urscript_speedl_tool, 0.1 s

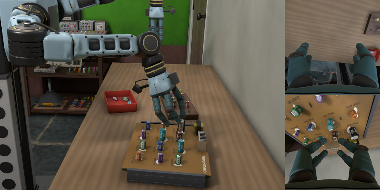R 98 369 822, 39 90 -18, 41 1 91, 27, tips 19 -21 131, 19 21 131, -19 21 131, -19 -21 131. L 64 247 1475, 0 100 0, 8 0 -100, 112, tips 19 66 131, 19 -66 131, -19 -66 131, -19 66 131. Base. Camera 480, 1 35 94, 100 -2 0

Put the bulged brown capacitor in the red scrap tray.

speedl(in_tool([-0.044, 0.014, 0.059, -0.23, 0.21, -0.58]), a=5) # right
rq_move(190) # right
set_thumb([0.000, 0.000, 0.000]) # right
set_index([0.000, 0.000, 0.000]) # right
set_middle([0.000, 0.000, 0.000]) # right
set_ring([0.000, 0.000, 0.000]) # right
speedl(in_tool([0.003, 0.001, 0.002, 0.00, 0.00, 0.00]), a=5) # left
rq_move(0) # left
set_thumb([0.000, 0.000, 0.000]) # left
set_index([0.000, 0.000, 0.000]) # left
set_middle([0.000, 0.000, 0.000]) # left
set_ring([0.000, 0.000, 0.000]) # left
set_base([0.000, 0.000, 0.00])
